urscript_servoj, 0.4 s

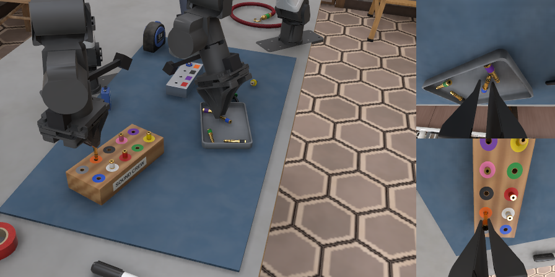R joints -18 19 91 70 90 31, 370 -377 80, 0 -1 -100, 75 66 0, 8. L joints 62 43 67 64 118 78, 315 -92 20, 45 14 -88, -30 95 0, 15. Camera 1022 -548 583, -68 42 -60, 50 87 4
servoj([-0.3118, 0.3229, 1.5890, 1.2235, 1.5770, 0.5371]) # right
rq_move(229) # right
servoj([1.0831, 0.7514, 1.1710, 1.1237, 2.0572, 1.3665]) # left
rq_move(204) # left

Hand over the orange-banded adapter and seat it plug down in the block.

servoj([-0.3114, 0.3239, 1.6195, 1.1864, 1.5833, 0.5396]) # right
rq_move(255) # right
servoj([1.0832, 0.7544, 1.1773, 1.1145, 2.0573, 1.3665]) # left
